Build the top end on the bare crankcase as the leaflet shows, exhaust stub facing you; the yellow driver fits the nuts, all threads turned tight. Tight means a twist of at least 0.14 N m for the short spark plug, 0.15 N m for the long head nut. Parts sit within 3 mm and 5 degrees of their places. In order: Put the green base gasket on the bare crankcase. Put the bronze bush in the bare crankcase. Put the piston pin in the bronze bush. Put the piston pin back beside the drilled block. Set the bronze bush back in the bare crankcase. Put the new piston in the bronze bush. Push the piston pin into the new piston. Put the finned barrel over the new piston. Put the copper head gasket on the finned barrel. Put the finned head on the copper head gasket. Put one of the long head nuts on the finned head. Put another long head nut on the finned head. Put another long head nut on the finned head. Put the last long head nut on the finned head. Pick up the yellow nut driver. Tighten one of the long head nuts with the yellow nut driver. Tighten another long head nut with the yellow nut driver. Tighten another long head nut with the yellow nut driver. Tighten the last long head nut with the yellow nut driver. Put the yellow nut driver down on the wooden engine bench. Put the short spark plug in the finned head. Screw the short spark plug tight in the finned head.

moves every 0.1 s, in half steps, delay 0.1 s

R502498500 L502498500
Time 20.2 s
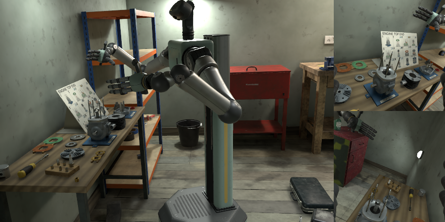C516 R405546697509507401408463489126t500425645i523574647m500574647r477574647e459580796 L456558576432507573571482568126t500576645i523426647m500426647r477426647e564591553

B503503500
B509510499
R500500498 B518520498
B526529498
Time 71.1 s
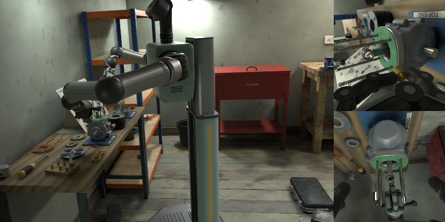C516 R409594678491570430599500487099t500441645i523600632m500557647r477603629e477560770 L403604623512545589487589457009t500529652i523539543m500502638r477540539e452556508

L498488520513494489500
hold
L502498498
hold
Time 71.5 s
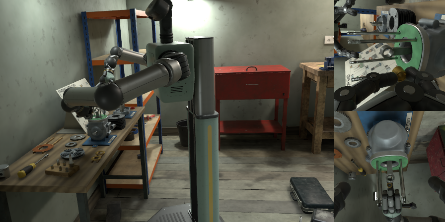C516 R409594678491570430599500487099t500441645i523600632m500557647r477603629e477560770 L402601627513537592496593464009t500529652i523539543m500502638r477540539e451559508

hold
L505500507
L508504518
L512506529502500500500
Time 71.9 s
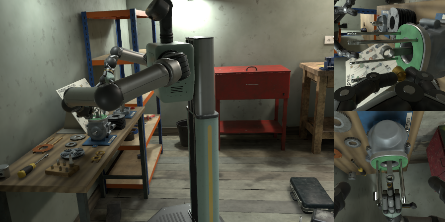C516 R409594678491570430599500487099t500441645i523600632m500557647r477603629e477560770 L403602629513537592495593464009t500529652i523539543m500502638r477540539e451560509

L514508538504498501500
L515508536
L512504529
L506502520
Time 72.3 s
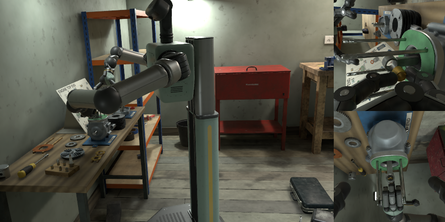C516 R409594678491570430599500487099t500441645i523600632m500557647r477603629e477560770 L405603637512535593495594465009t500529652i523539543m500502638r477540539e449563512

L506500512
L503498505
hold
hold
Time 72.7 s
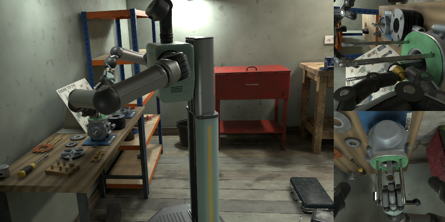C516 R409594678491570430599500487099t500441645i523600632m500557647r477603629e477560770 L405603639512535593495594465009t500529652i523539543m500502638r477540539e448564513

hold
hold
hold
L503498497
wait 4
L502496498
hold
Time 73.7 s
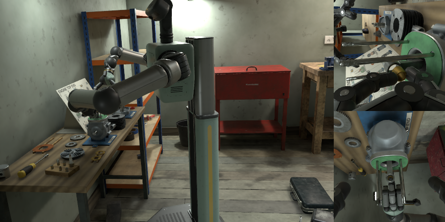C516 R409594678491570430599500487099t500441645i523600632m500557647r477603629e477560770 L405603639512535593495594465009t500529652i523539543m500502638r477540539e448564513

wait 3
L504498501
hold
L503496503
hold
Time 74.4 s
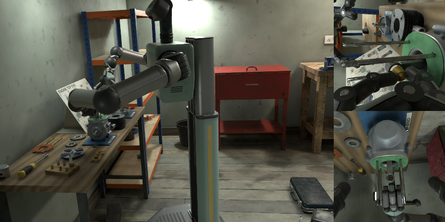C516 R409594678491570430599500487099t500441645i523600632m500557647r477603629e477560770 L405603639512535593495594465009t500529652i523539543m500502638r477540539e448564513

L503498503
L503498503
L503498503
L503498503
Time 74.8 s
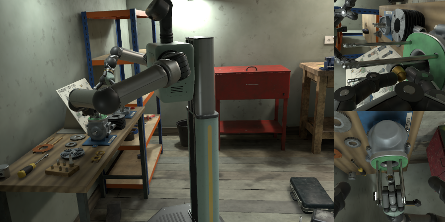C516 R409594678491570430599500487099t500441645i523600632m500557647r477603629e477560770 L405603640512535593495594465009t500529652i523539543m500502637r477540539e447564514

L503498503
L503498503
L502498498
hold
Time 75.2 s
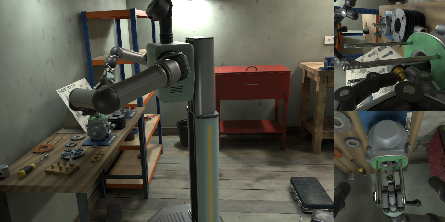C516 R409594678491570430599500487099t500441645i523600632m500557647r477603629e477560770 L406603640512535593495594465009t500529652i523539543m500503637r477540539e447564514

hold
hold
hold
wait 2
L502498498498500500500
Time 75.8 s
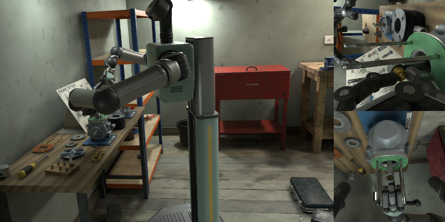C516 R409594678491570430599500487099t500441645i523600632m500557647r477603629e477560770 L405603640512535593495594465009t500529652i523539543m500502637r477540539e447564514

L502498498496500501500
L504498501496500501500
L504498501494500501500
L504498501492500500500
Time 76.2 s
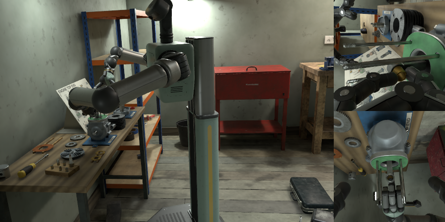C516 R409594678491570430599500487099t500441645i523600632m500557647r477603629e477560770 L406603640512538592495593463009t500529652i523539543m500502637r477540539e446562514

L504496501491500502500
L504496501493500503500
L502498500494500501500
L502498500494500501500
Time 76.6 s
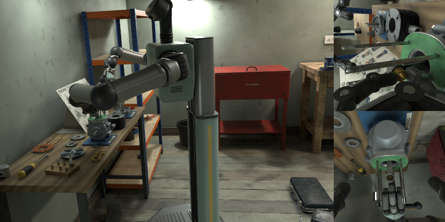C516 R409594678491570430599500487099t500441645i523600632m500557647r477603629e477560770 L406603641511543590494590457009t500529652i523539543m500502637r477540539e445560515

L502498500494500501500
L504498501494500501500
L504498501496500501500
hold
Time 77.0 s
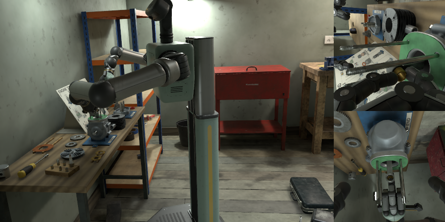C516 R409594678491570430599500487099t500441645i523600632m500557647r477603629e477560770 L406603641511547587494588453009t500529652i523539543m500502637r477540539e444558516

L502498498
hold
hold
Lt500501500i500496494m500495503r500495493
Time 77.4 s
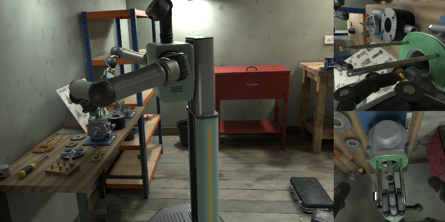C516 R409594678491570430599500487099t500441645i523600632m500557647r477603629e477560770 L406603641511548587494588453009t500529652i523539543m500502637r477540539e444558516

Lt500499500i500500499r500500499
Lt500499500
Lt500499500i500498497m500495503
hold
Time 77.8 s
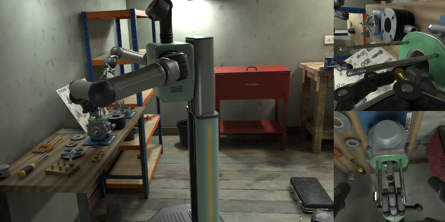C516 R409594678491570430599500487099t500441645i523600632m500557647r477603629e477560770 L406603641511548587494588453013t500530652i523542546m500499639r477543543e444558516

Lm500495503
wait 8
L502500500502500500500
L502500498506500499500
L503502497513500499500
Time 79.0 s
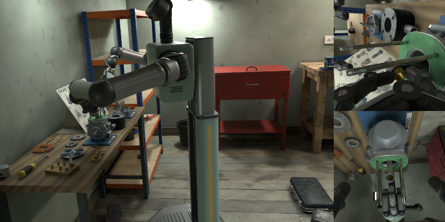C516 R409594678491570430599500487099t500441645i523600632m500557647r477603629e477560770 L406603641511547588494588454013t500530652i523542546m500499640r477543543e444558516

L503504497515500497500m500495503
L501506494515500497500
L502504492513500499500m500495502
L501502488508500500500m500495502
